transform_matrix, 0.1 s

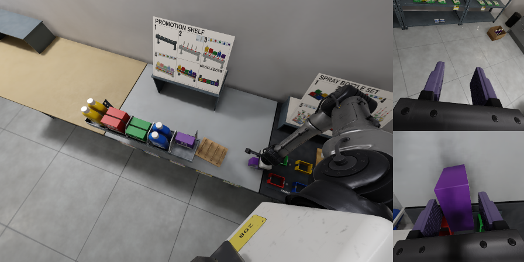R 97 -414 895, 1 0 -100, 59 -81 0, 61. L 130 758 1282, 6 88 -46, 99 1 13, 44. Base. Head -40 69. Camera 203 -36 1800, 28 -23 -93, -65 -76 0
right matrix: 0.809 0.587 0.008 0.097 0.587 -0.809 0.005 -0.414 0.009 0.001 -1.000 0.895; gripper: 0.061
left matrix: -0.116 0.992 0.055 0.130 0.466 0.005 0.885 0.758 0.877 0.129 -0.463 1.282; gripper: 0.044
base: 0.000 0.000 0.000
head: -0.701 1.200

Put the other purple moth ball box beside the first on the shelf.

right matrix: 0.809 0.587 0.008 0.097 0.587 -0.809 0.004 -0.415 0.009 0.002 -1.000 0.895; gripper: 0.026
head: -0.700 1.200
